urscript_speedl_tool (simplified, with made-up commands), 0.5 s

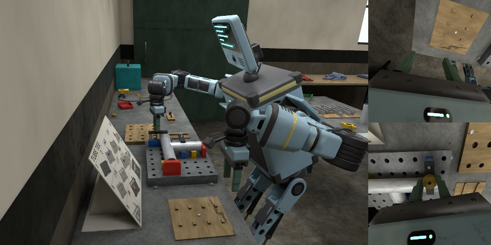R -123 503 1363, 0 100 0, -35 1 94, 33. L 156 434 743, 0 100 0, -16 0 99, 69. Base. Camera 649, 1 33 95, 100 -4 0

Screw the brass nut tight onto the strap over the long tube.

right: speedl(in_tool([-0.001, 0.000, 0.000, 0.00, -0.01, 1.06]), a=5)
right: rq_move(196)
left: speedl(in_tool([0.000, 0.000, 0.000, 0.00, 0.00, 0.00]), a=5)
left: rq_move(95)
set_base([0.000, 0.000, 0.000])
